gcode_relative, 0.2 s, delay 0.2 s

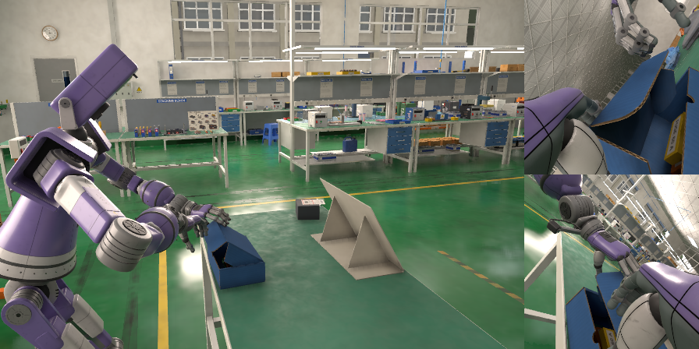R 399 -29 152, 32 23 -92, 46 81 36, 55, tips 15 12 125, 21 82 125, 4 81 125, -13 82 122. L 515 117 130, 68 -37 -63, -21 73 -65, 75, tips 16 -3 124, 21 -95 125, 4 -91 125, -13 -92 122. Base. Camera 273 -1271 691, 28 93 -24, 96 -29 -2

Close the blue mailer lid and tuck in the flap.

T1 G91 G1 X4.3 Y14.4 Z-8.9 A0.0 B0.0 C0.0 S54.3
T2 G91 G1 X0.0 Y0.0 Z0.0 A0.0 B0.0 C0.0 S72.6
